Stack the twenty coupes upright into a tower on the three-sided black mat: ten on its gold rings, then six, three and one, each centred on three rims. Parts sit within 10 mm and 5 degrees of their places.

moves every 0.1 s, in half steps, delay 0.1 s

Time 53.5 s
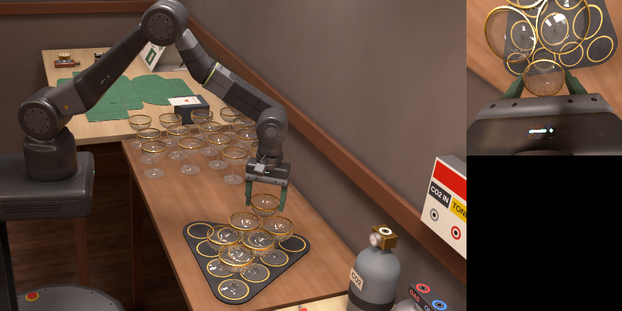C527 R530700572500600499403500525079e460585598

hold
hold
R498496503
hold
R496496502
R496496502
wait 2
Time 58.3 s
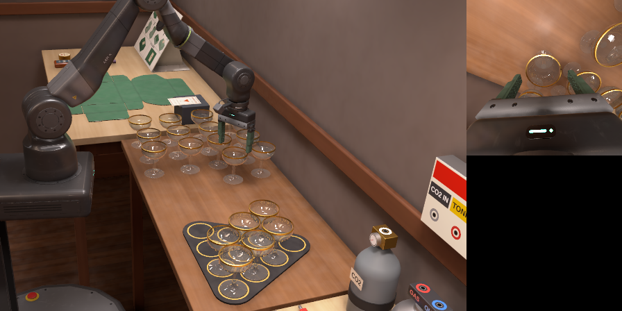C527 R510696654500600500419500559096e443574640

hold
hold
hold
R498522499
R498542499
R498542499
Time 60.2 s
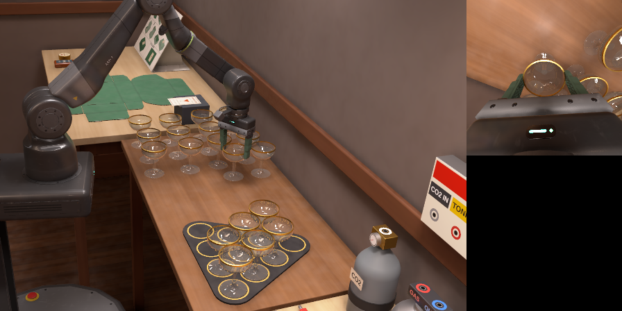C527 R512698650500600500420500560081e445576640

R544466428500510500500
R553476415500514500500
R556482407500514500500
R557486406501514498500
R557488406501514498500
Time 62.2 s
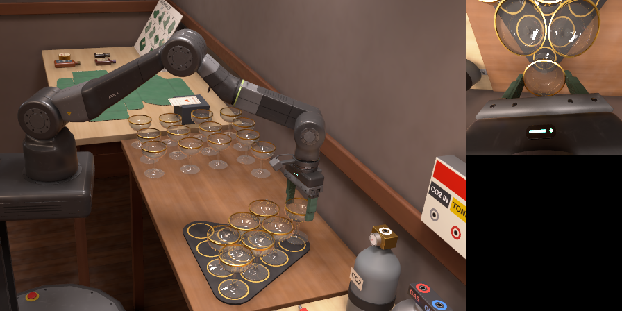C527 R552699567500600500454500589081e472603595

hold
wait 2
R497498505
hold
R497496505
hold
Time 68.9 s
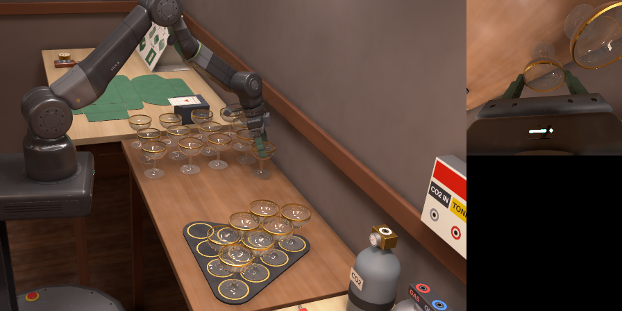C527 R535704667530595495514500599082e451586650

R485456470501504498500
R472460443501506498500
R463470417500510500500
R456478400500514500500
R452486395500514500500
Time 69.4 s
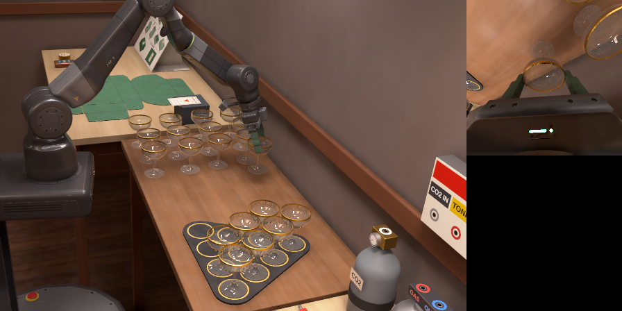C527 R529695654530595494520500598082e444575640

R450490394500514500500
R450494394499514502500
R450494394497514500500
R452496395498514499500
R452496395500514500500
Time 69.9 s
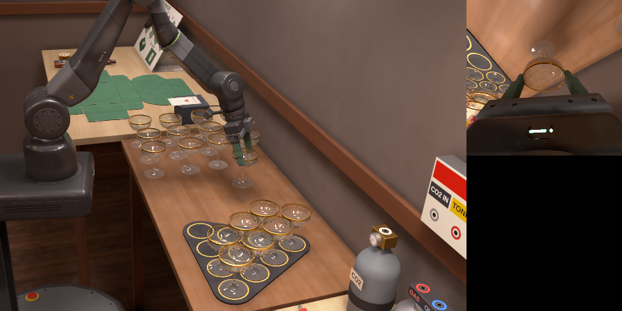C527 R516694625529595490532500595082e438567627

R452496395500516500500
R450496394500516500500
R449496395500514500500
R452496395499514502500
R455498394499514502500
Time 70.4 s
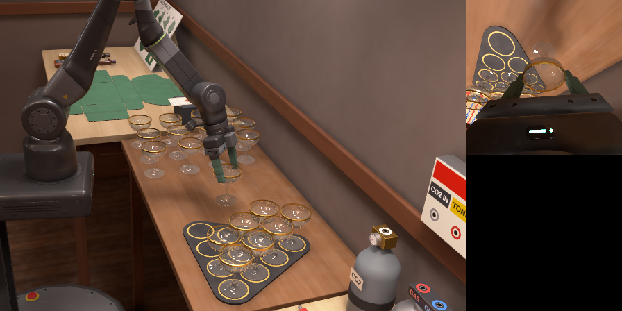C527 R503693597528595487544499590082e433562613

R457500394498514499500
R461504392498514499500
R469508392500514500500
R482514401499514502500
R496518416497512500500
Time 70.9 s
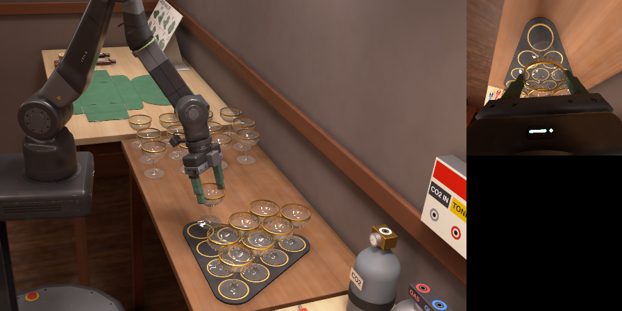C527 R493695569526595484556499583082e433562599

R509518443498508499500
R514514466500506500500
R510506485
hold
hold
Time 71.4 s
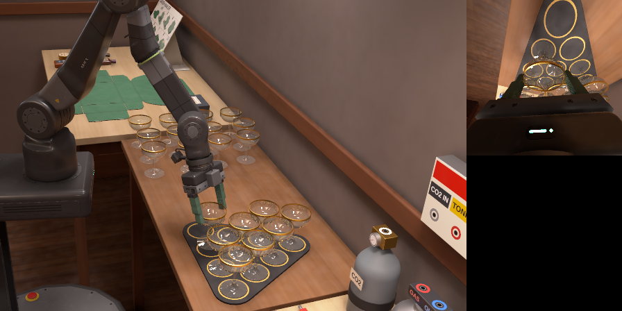C527 R495699557524595481560500580082e438566594

hold
hold
hold
R497498505
hold
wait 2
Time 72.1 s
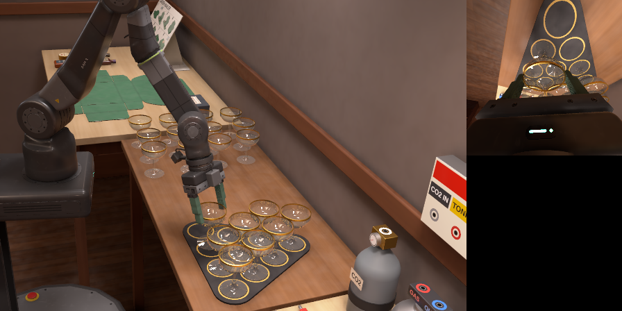C527 R495699558524595481560500580082e437566595

R503510500
R507520497
R505520496
R501512498500500500514
hold
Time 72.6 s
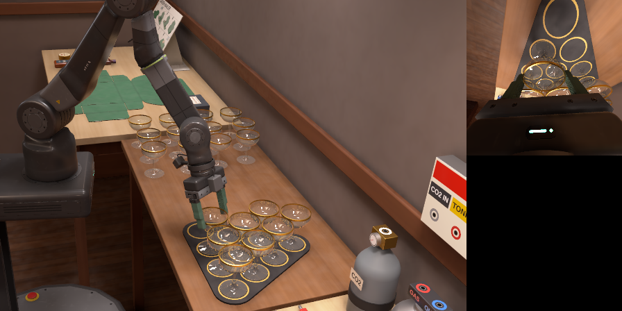C527 R496703557524595482560500580082e441568593

hold
hold
hold
hold
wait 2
R497480500
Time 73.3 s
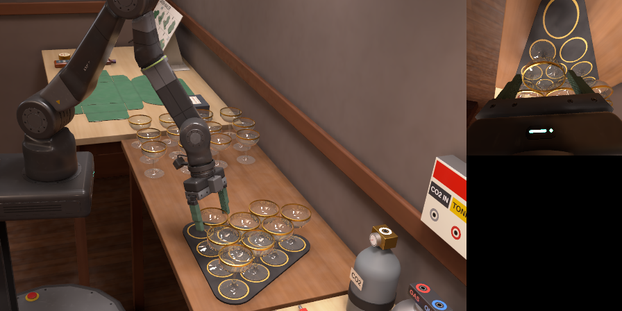C527 R496703557524595482560500580096e441569593

R498460503
R496440517
R492432536
R483440566
R477460594502500504500
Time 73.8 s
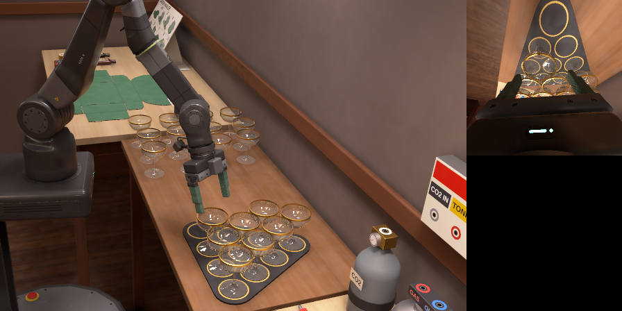C527 R495689564524595481560500580096e430560600

R474480609505498506500
R475494612505498506500
R474502614507498507500
R474504616507498507500
R474504616506498509500
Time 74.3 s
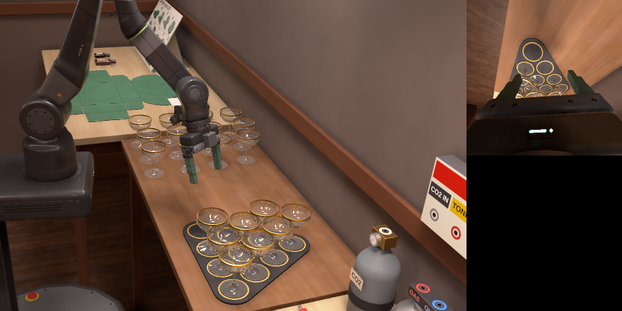C527 R488687594519597486559500581096e423556613

R474504614506496509500
R474506614509496509500
R472506615509498509500
R474506616506498509500
R475504615506498509500
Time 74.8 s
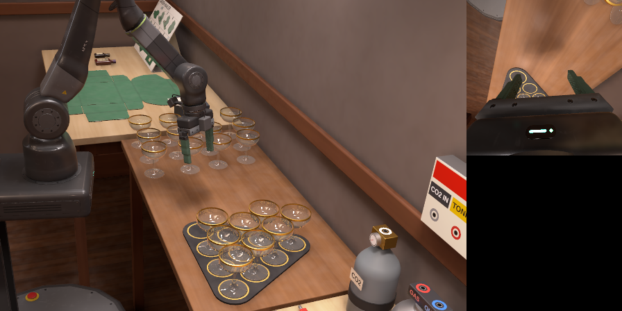C527 R481688628511599491557501582096e420556625

R474506614509498509500
R474508614509498509500
R475510615507498507500
R475514612506498509500
R477518601506498509500
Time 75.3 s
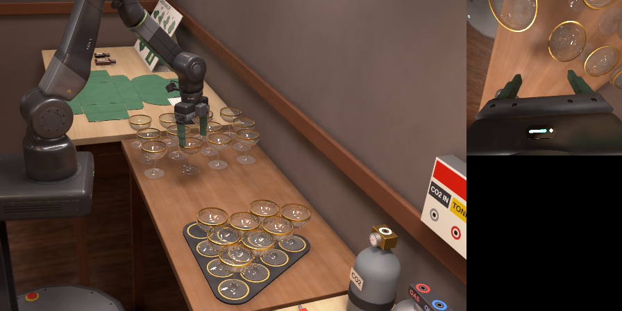C527 R475690655505600496556501583096e419559638

R482522585507498507500
R487526557507498505500
R491524530
R496514512503500502500
hold
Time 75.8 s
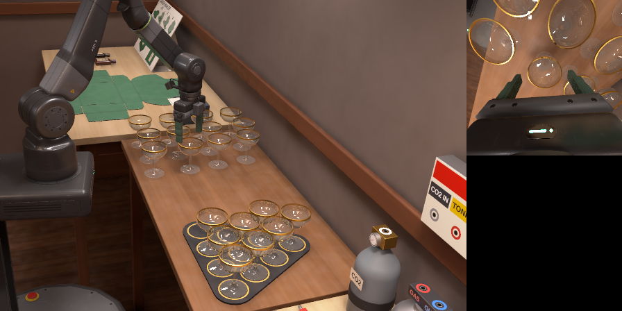C527 R473696669500600500555500584096e421563646

hold
R500500497500500500500
R498504499
R498522499
R500538497
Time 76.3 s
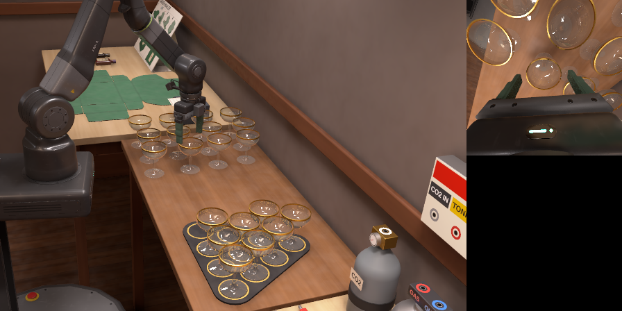C527 R473699669500600500555500584096e423564647

R500538497
R498526499500500500481
R498514499
R498506499
R500502497
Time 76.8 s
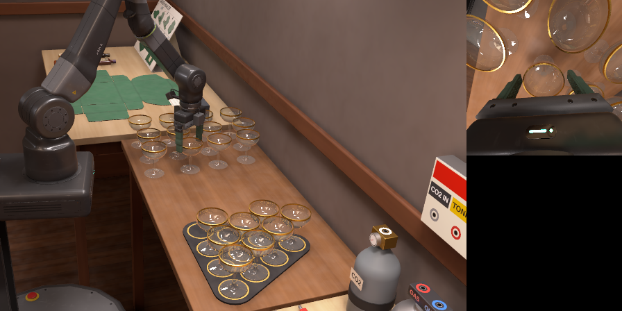C527 R473705669500600500555500584082e427568651

hold
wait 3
R498484499500500500506
R501468496
R507458476500504500500
R517460451500508500500
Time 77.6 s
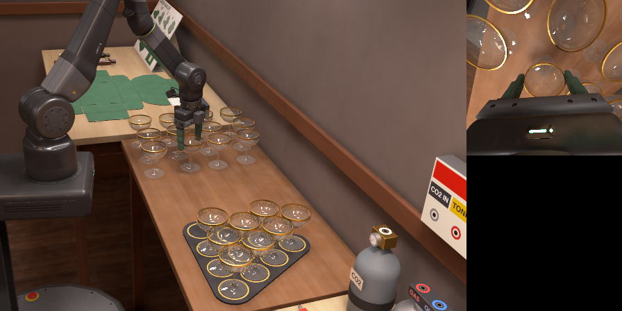C527 R473701668500600500555500584082e424565647

R526468425500514500500
R532476410500518500500
R535484402500518500500
R536488401498518499500
R537492399498520499500
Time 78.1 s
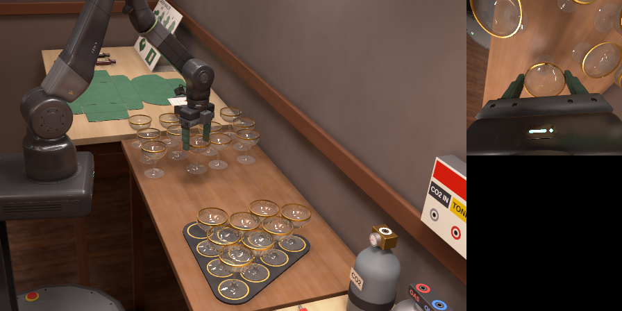C527 R481694646499600500566500575082e427562634

R537492399498520499500
R537494399498518499500
R536496401500518500500
R536498401500518500500
R536500401498520499500
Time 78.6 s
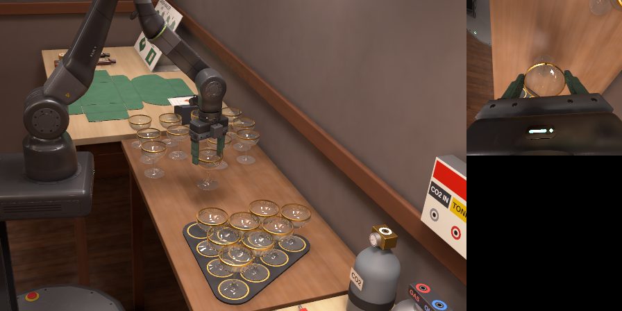C527 R491693620500600501578500562082e434563621

R536502401498520499500
R536504401498518499500
R538508402498518499500
R535512405500520500500
R530514416500518500500
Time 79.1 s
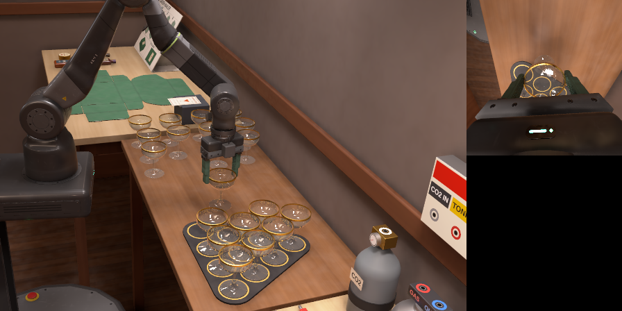C527 R502695591500600500589500545082e442568608

R525512430498514499500
R519510449498510499500
R510506468498508499500
R503504485
hold
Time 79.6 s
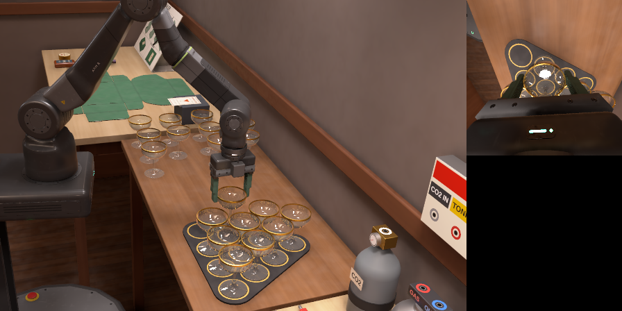C527 R507698578500600500593500537082e447572601

hold
hold
R500506497
R503516492
R503520490
R501516491
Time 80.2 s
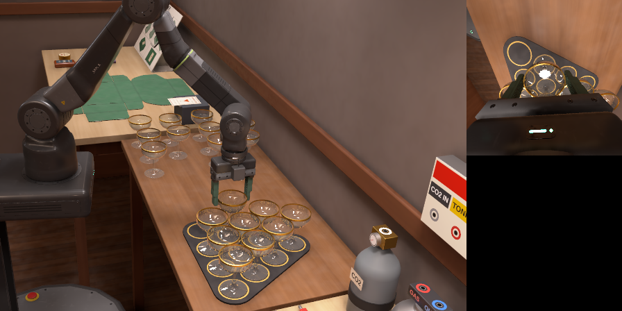C527 R507701577500600500593500537082e449574600

R501510496
R501506498500500500510
R500502500500500500506
R497500500
hold
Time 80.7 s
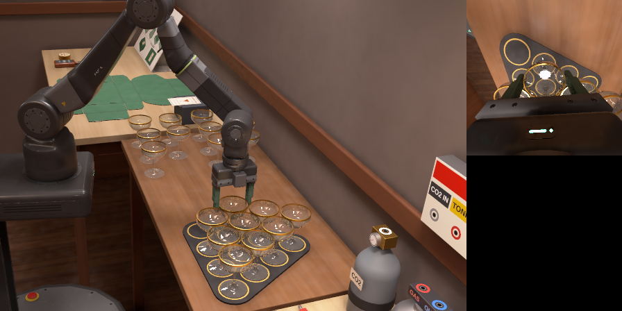C527 R508703576500600500593500537082e451575600

hold
hold
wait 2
R497480500
R495460504
R486444517
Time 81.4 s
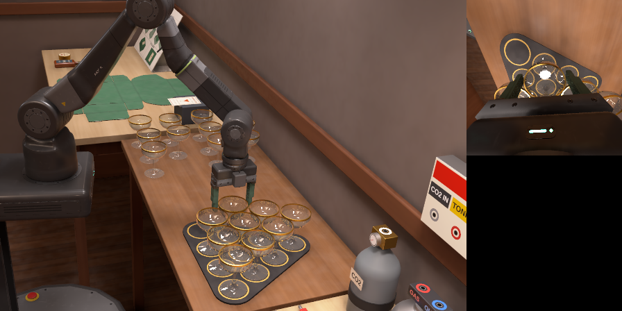C527 R508700576500600500593500537088e448573600

R472444536
R453454563
R436470580500498500508
R429484590
R427494593502496501500
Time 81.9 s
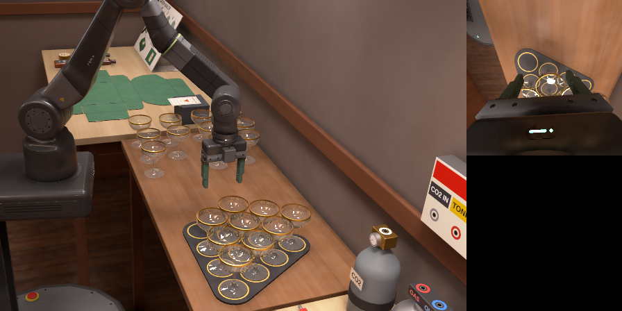C527 R495690593500600499592500538088e434563609

R427498593
R428500591500496500500
R428500591500496500500
R428498591
R426498590502496501500
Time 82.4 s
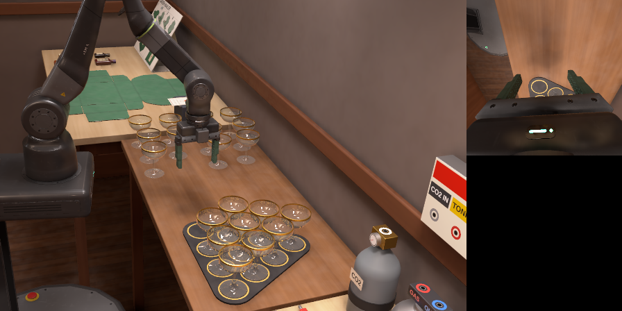C527 R478690615500600499591500541096e421556620

R426500590
R428500591502496501500
R430502592502496501500
R431504591503496500500
R430508588502496501500
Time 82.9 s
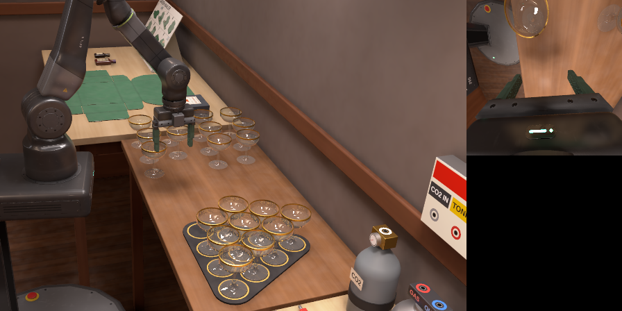C527 R457690642500600500590500544096e409553630

R436514580
R446518570500498500500
R464522548
R480522528502498501500
R493516510
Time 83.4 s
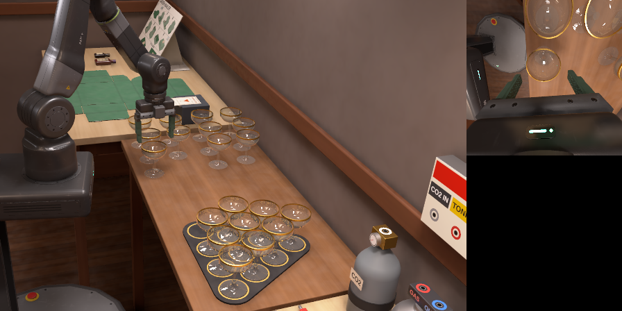C527 R446695657500600499589500546096e406555639

hold
hold
hold
hold
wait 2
R500500497
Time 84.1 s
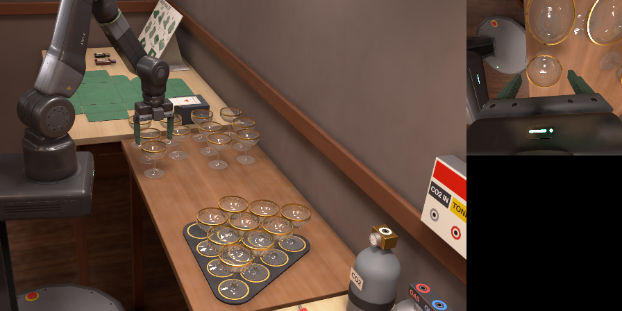C527 R445696658500600500589500547096e406555640

hold
R500500497
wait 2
R501522498
R501542498
R501542498
R498526499501500498481
R498514499
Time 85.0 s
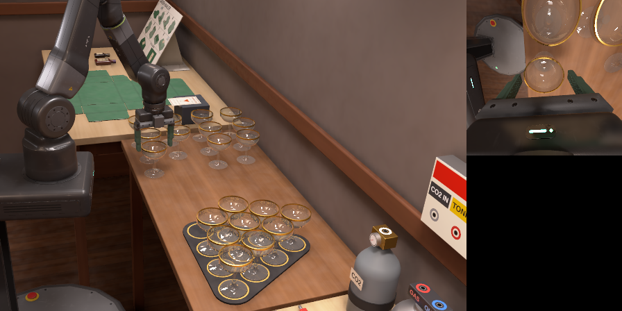C527 R446704657500600500589500547096e413559646

R498506499
hold
hold
hold
hold
R501482498
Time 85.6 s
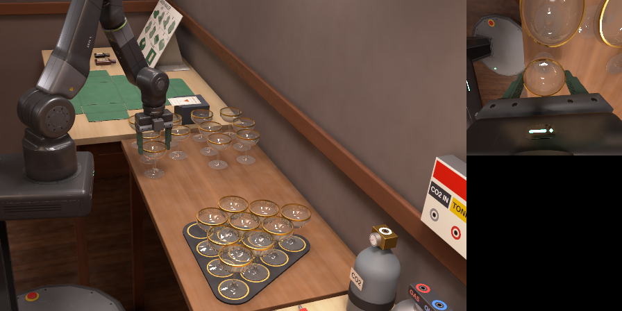C527 R445705657500600500589500547081e413560647

R502466494
R510460473500498500500
R523464447500496500500
R535470422500492500500
R541478407500490500500
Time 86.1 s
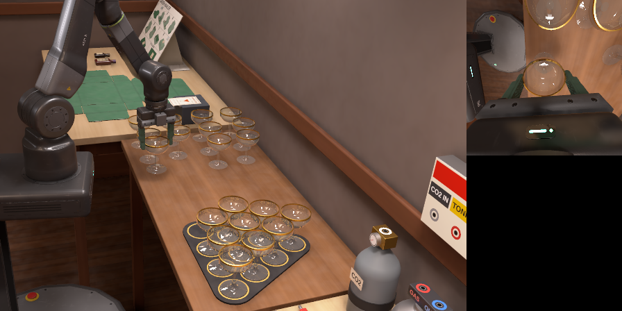C527 R450696648500600500587500549081e410555635

R544486399500490500500
R547492399498490499500
R546494398498490499500
R546496398498490499500
R547496399498490499500
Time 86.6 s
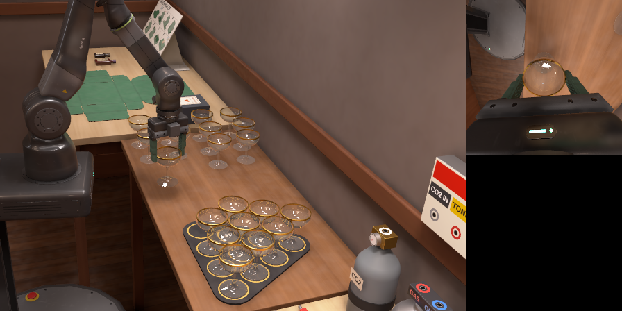C527 R462694621500600501582499557081e416555622

R547498399497490500500
R549500400497490500500
R552502399498490499500
R553506401498490499500
R553510405498490499500
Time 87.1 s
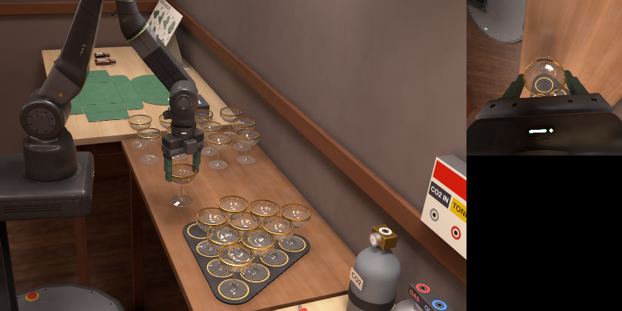C527 R475694594500600500577500564081e427558610

R551516418498490499500
R546518432500492500500
R535518454500494500500
R524514473
R513506489498498499500
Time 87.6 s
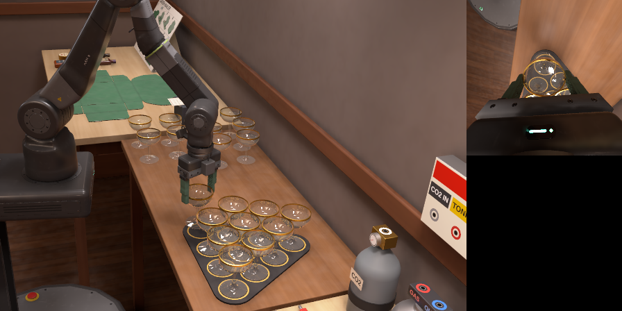C527 R486699578500600500572500569081e437565601

hold
hold
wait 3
R496498502
hold
hold
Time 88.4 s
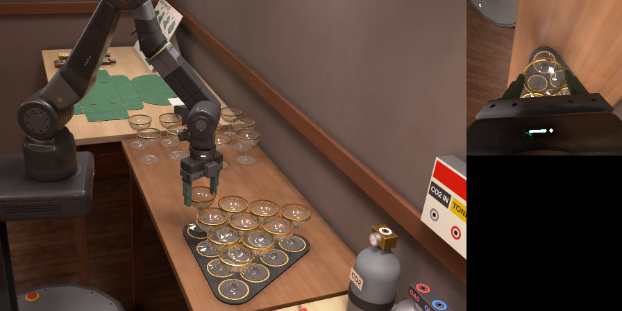C527 R486699578500600500572500569081e438565601

hold
R501510498
R505520496
R505520496
R501512498500500500515
hold
